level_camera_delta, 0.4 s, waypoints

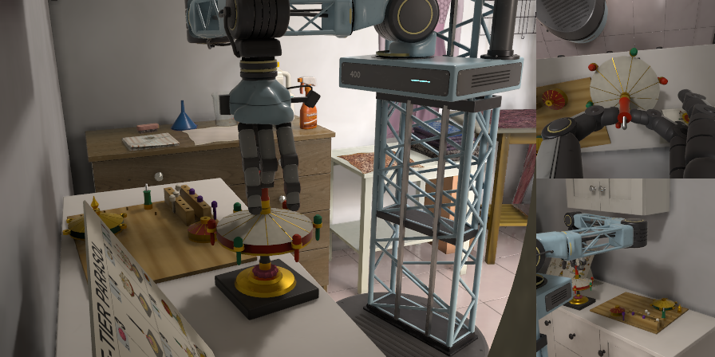R -16 273 847, 0 100 -1, 21 -1 -98, 11, tips 0 -20 157, 30 94 176, 0 15 160, -30 98 175. Base. Camera 1283, -1 30 95, 100 2 0

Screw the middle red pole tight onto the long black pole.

R498501499500576500489t500504498i500500501m500492496r500499500 B500500500
